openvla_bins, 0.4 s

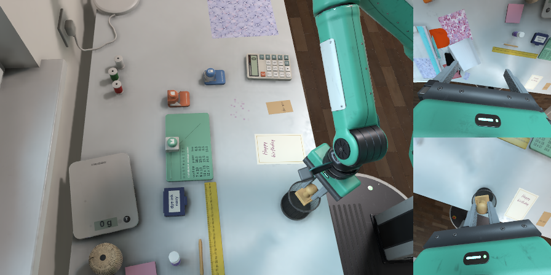R 247 122 823, -17 52 84, -55 -76 36, 24. L 33 330 547, -3 44 90, -6 -90 44, 110. Camera 1694, 3 -44 -90

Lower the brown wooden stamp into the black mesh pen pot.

129 132 140 128 128 128 33 128 128 128 128 128 128 255
